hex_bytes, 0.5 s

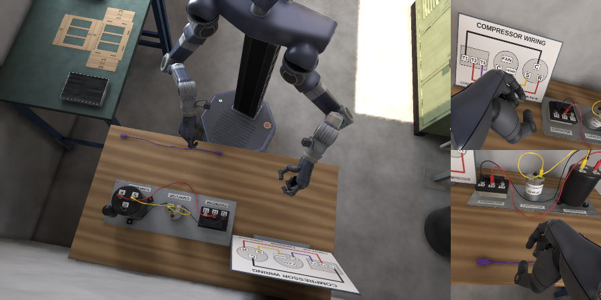R -53 1281 473, 42 88 -22, -46 0 -89, 13, tips 18 28 107, 18 67 108, 6 43 74, -10 41 66, -22 39 60. L 251 1097 243, -75 64 -16, -22 -1 98, 9, tips 17 -29 107, 18 -64 107, 7 -43 74, -10 -40 66, -21 -39 59. Base. Camera 1360, 5 95 32, 100 -5 0

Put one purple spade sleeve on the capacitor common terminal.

9D07B1B969687DD547DE98008008008008008008008008008008008008008008007FC7FC7FF800800800E6C800800800800800800800800800800800800800800800800800800
